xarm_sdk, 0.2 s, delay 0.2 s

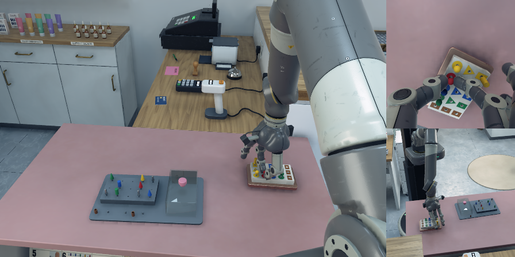R 595 -154 58, 0 0 -100, 100 7 0, 7, tips 0 -16 176, 30 94 176, 0 14 178, -30 103 174. Base. Camera -74 253 697, 81 -21 -55, -24 -97 1
arm.set_servo_cartesian([594.5, -154.5, 58.0, -179.9, -0.1, 94.0])
arm.set_gripper_position(40)
arm.move_thumb(0.0, -16.3, 175.9)
arm.move_index(30.3, 94.2, 175.9)
arm.move_middle(0.0, 14.1, 178.0)
arm.move_ring(-30.3, 102.6, 173.6)
base.move(0.0, 0.0, 0.0)

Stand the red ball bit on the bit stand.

arm.set_servo_cartesian([594.6, -154.5, 58.1, -179.9, -0.1, 94.0])
arm.set_gripper_position(79)
arm.move_thumb(0.0, -20.3, 175.8)
arm.move_index(30.3, 94.3, 175.8)
arm.move_middle(0.0, 18.0, 177.9)
arm.move_ring(-30.3, 103.7, 173.6)
